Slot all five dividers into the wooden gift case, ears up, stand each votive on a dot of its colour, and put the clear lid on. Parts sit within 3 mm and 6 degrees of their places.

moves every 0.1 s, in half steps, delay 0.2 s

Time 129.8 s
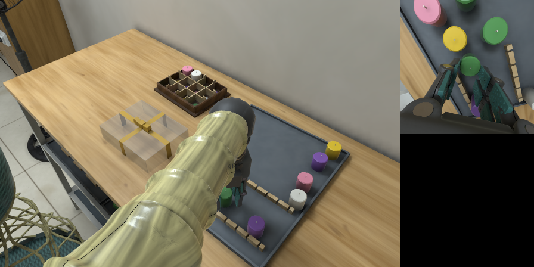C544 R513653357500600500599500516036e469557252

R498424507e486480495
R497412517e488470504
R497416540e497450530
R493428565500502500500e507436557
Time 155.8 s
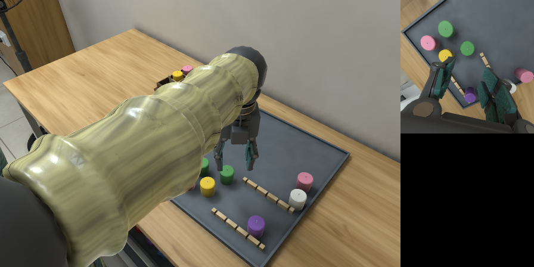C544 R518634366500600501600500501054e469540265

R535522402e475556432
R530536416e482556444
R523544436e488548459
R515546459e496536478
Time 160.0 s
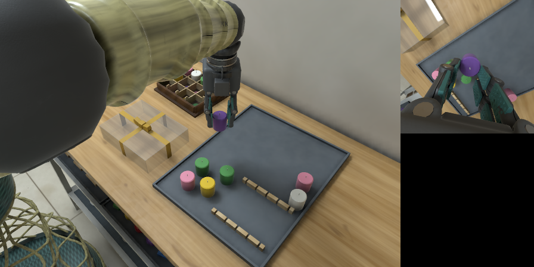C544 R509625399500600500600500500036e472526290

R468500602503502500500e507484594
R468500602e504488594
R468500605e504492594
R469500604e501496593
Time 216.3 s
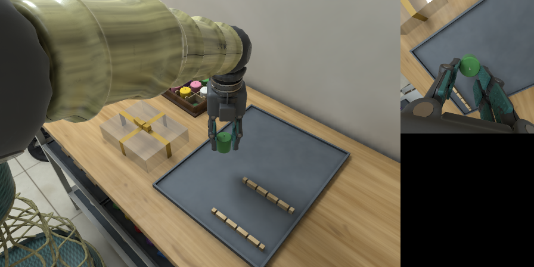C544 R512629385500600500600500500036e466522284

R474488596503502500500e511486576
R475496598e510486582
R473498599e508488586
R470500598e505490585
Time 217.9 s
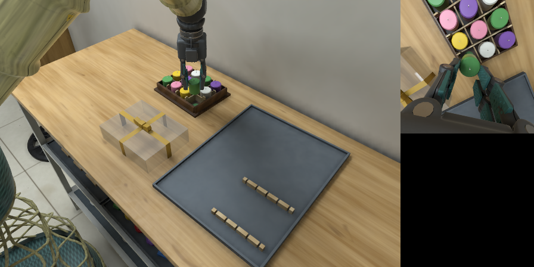C544 R492638453500600500600500499036e470519352

hold
hold
hold
R502512499
R502526499
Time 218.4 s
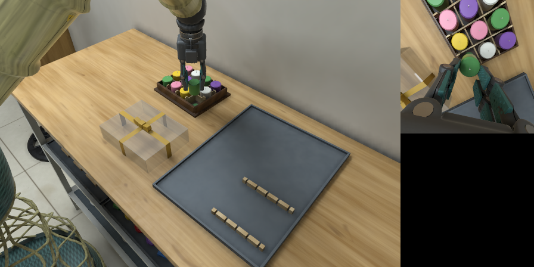C544 R492639453500600501600500499036e470519352

R500538500
R500540500
R500538500
R499534498
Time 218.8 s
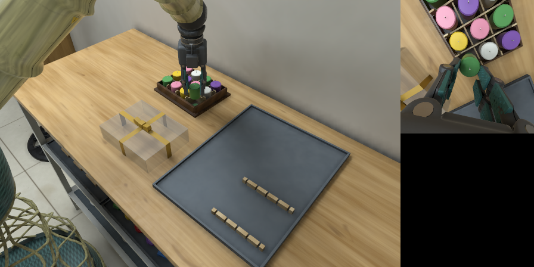C544 R492644453500600501600500499036e471521354

R498526501e510514507
R498516501
R500508500
hold
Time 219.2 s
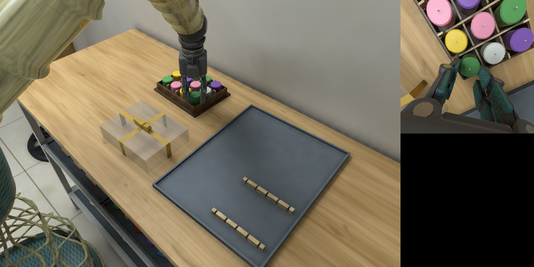C544 R492651453500600501600500498036e473524357

hold
R498500501500500500511
hold
hold
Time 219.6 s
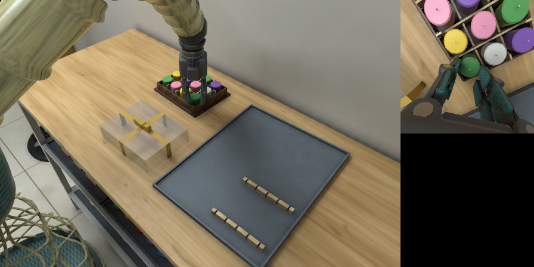C544 R492652453500600501600500499036e473525357

hold
R499488498
R499466498
R494446495500494500497
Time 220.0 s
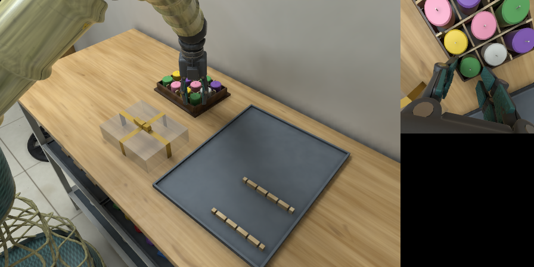C544 R492652453500600501600500499047e473525357

R485436486500484500500
R472440476500474500500
R462452466498468501500e496482444
R454468461498466501500e499488444
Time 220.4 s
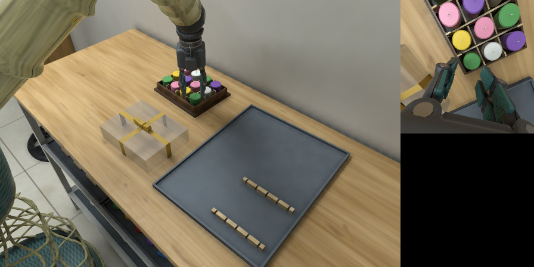C544 R491642452500600501600499504044e471520352

R454478457500466500500e497488445
R450486455500466500500e497490448
R446492453498466501500e499492451
R446498453498464501500
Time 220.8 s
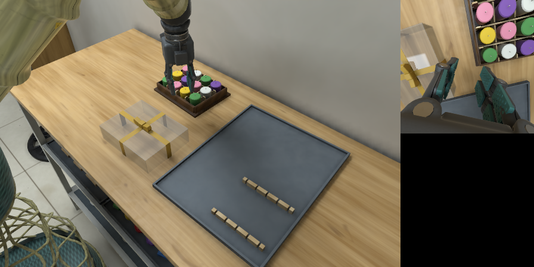C544 R481634443501600501596499529044e470516340

R449500453498464501500
R449502453498466501500
R447504455498466501500e504506458
R448510456498468501500
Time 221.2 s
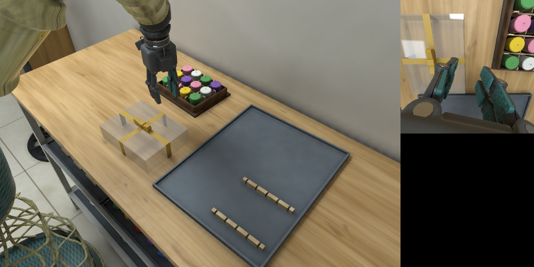C544 R470634433501600501584499554044e469514329

R450520455500474503500
R458526463500482503500
R473530477
R489526488
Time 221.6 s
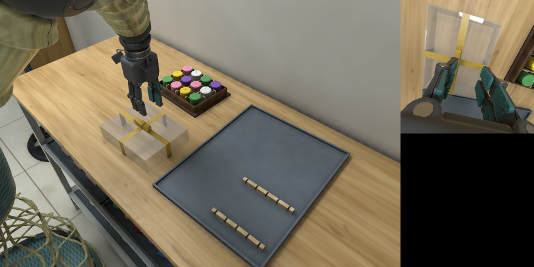C544 R459636423500600500569499572044e469515321

hold
R497502500
hold
hold
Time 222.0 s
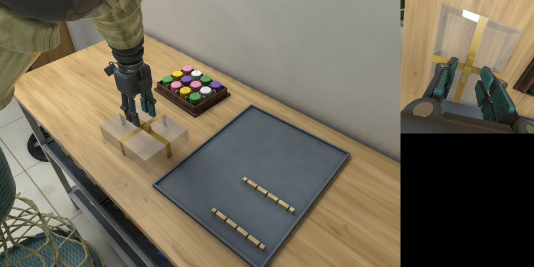C544 R455641419500600500567500574044e470516321

R500516500
R500532500e511510519
R498536501e511512519
R498528501e508508514
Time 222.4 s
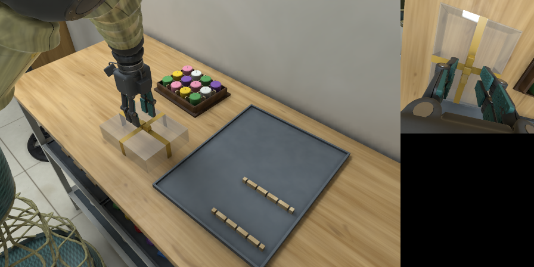C544 R455642419500600500567500574044e470516322

R500514500e503504508
Re501500502
hold
R498498501502500499460
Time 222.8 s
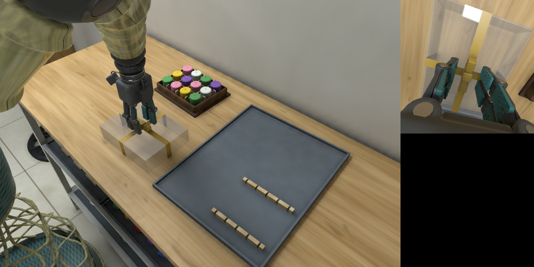C544 R455648419500600500567500574044e472518325

R498498501500500500460
R499500498500500500460
R500500500500500500467
hold
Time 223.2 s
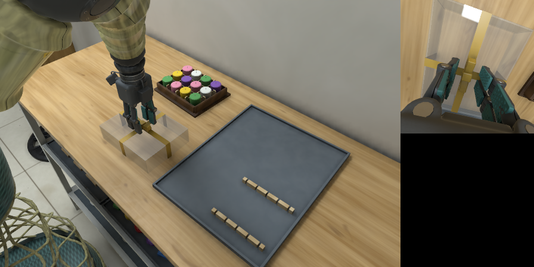C544 R455648419500600500567500574032e472518325

hold
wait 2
R500478500
R501452502e488488474
R504428509e485484469
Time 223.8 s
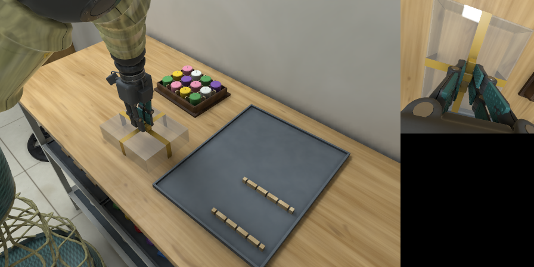C544 R455648419500600500567500574017e472518325

R511416522e482482476
R523422545499502498500e487486502
R536436566500504500500
R545458581500504500500
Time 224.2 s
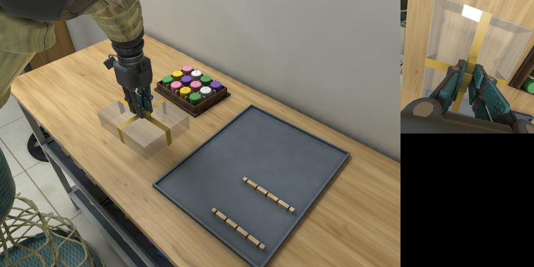C544 R456634421500600500567500574017e469514319

R550474589
R552486591502502499500e511516573
R552492591502504499500e514522574
R553500590502504499500e512524578
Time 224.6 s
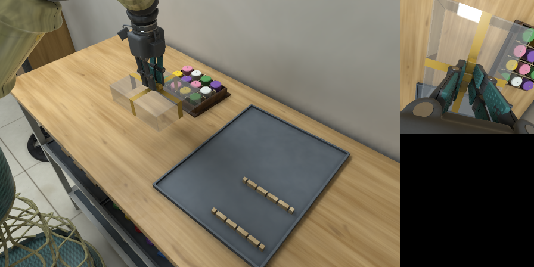C544 R465624438500600500569500573017e468514330

R550504592502504499500e510526582
R549508591e507530581
R549512588502502499500e508534579
R545518579e508536571
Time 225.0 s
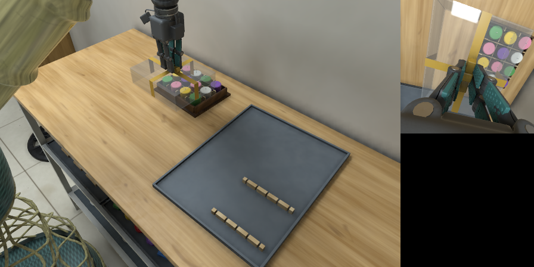C544 R477623458499600500571501571017e471520348

R537526564502502496500e508534561
R523532542502502496500e506528542
R512532523
R507520510
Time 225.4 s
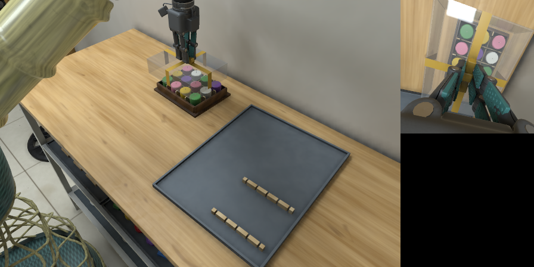C544 R487627475500600500572500570017e473528364

hold
hold
hold
hold
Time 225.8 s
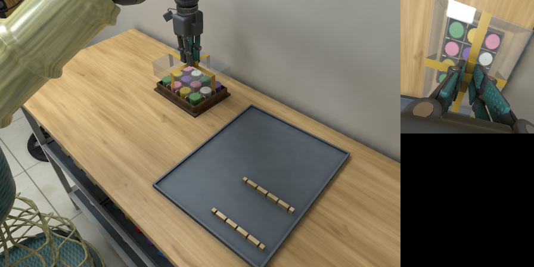C544 R489632479500600500572499569017e474531367

hold
R499498498
hold
hold
hold
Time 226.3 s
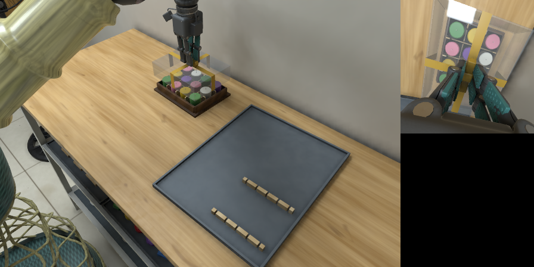C544 R488632478500600501572499569017e474530367

R500502500
R500506500
R498508501
R498510501
R499510498
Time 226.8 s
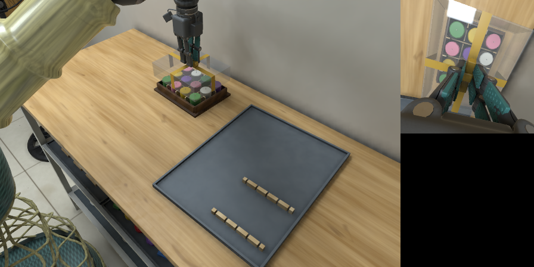C544 R489633478500600501572499569017e474531367

R499510498
R500510500
R498510501
R498510501
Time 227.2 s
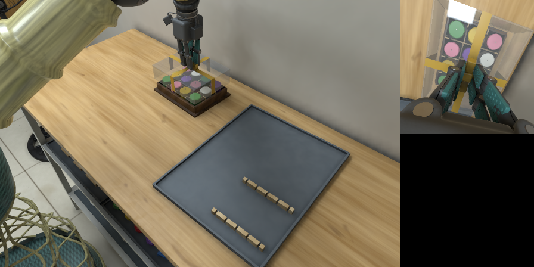C544 R488635478500600501572499569017e474532368

R500508500
R500508500
R498510501
R497510500
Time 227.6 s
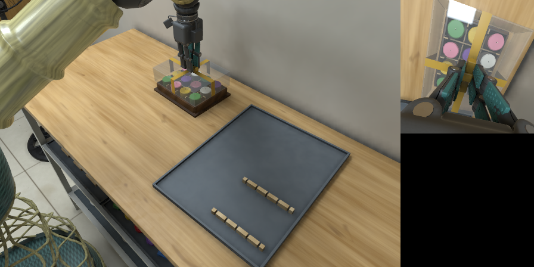C544 R488638478500600500572499569017e475532369

R499508498
R500508500
R500510500
R498510501
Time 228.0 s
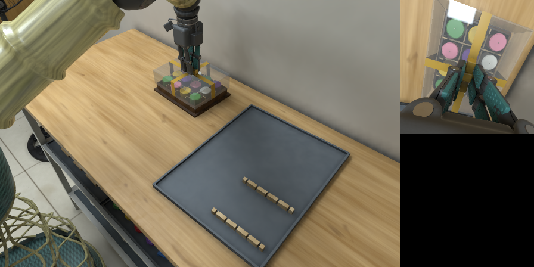C544 R488640478501600501572499569017e475533369

R498508501
R500508500
R500508500
R500508500
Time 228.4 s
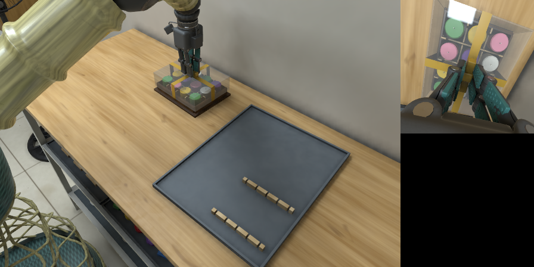C544 R488643478500600500572499569017e475534370

R500506500
R499506498
R499506498
R500504500
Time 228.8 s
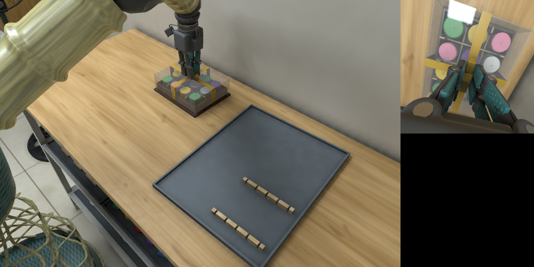C544 R488645478500600500572499569017e475535371

R498502501
R498502501
R500504500
R500504500
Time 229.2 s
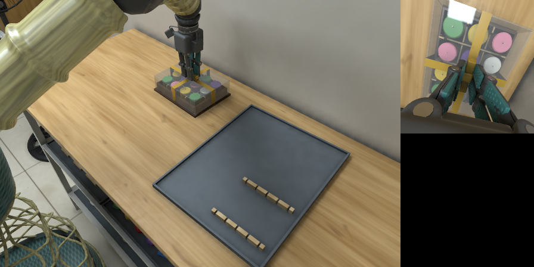C544 R488646478500600501572500570017e476536371

R500498500500500500500
hold
hold
hold
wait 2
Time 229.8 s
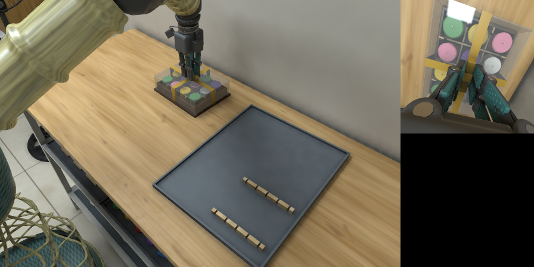C544 R489646478500600500572500570017e476536371

R498498501500500500532
R497500500
hold
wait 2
R500486500
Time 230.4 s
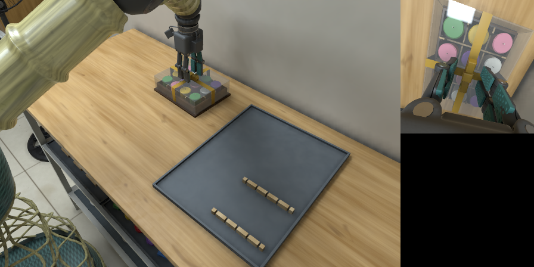C544 R488646478500600500572500570050e476536371

R500462500
R498436497
R492414493500500500540
R482408479e482454459
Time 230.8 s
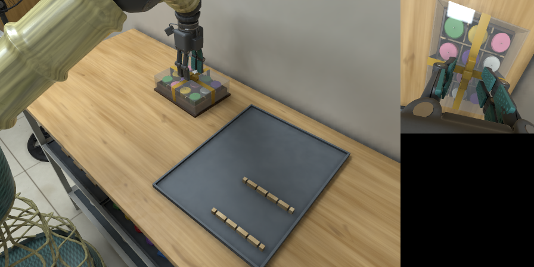C544 R488642478500600500572500569050e475534370

R467418458e483452443
R452440438e482450431
R443460425e484454427
R441480426e486462431
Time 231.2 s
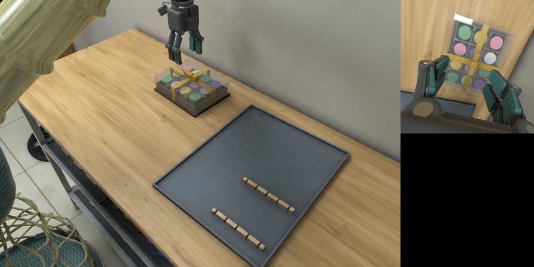C544 R484624473500600501572500569087e471524361

R450492435e489472444
R462500451e492482459
R471502464e496490471
R482502479
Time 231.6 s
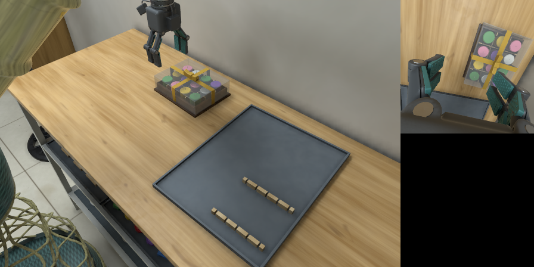C544 R473618458500600501572499569090e468515346

hold
hold
hold
hold
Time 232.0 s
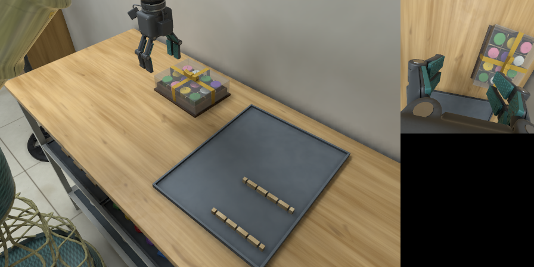C544 R468619453500600501572500569090e467513342

hold
hold
hold
hold
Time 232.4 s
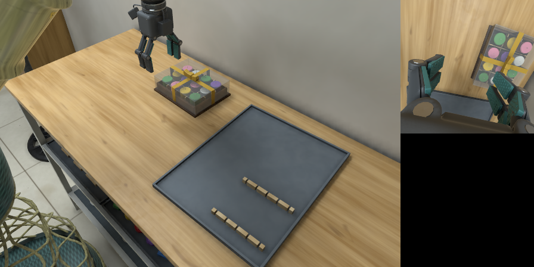C544 R469619453500600500572500569090e467514342

hold
hold
hold
hold
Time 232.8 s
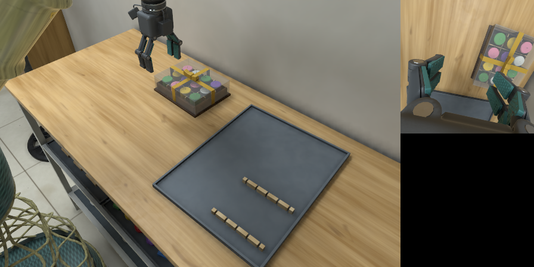C544 R469619453500600500572500569090e467514342

done
